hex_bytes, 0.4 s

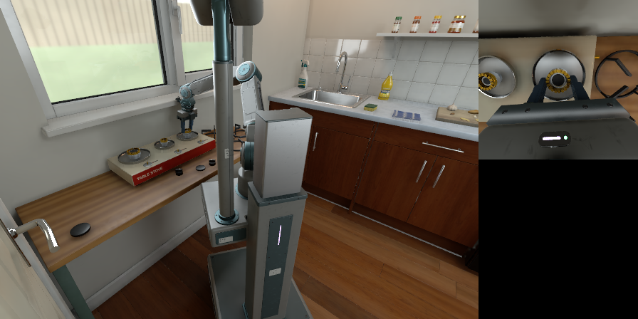R -299 486 1244, -15 98 10, 58 1 81, 48. Base. Camera 605, 0 48 88, 100 0 0

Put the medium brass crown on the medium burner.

7F4805856800800800728800800800
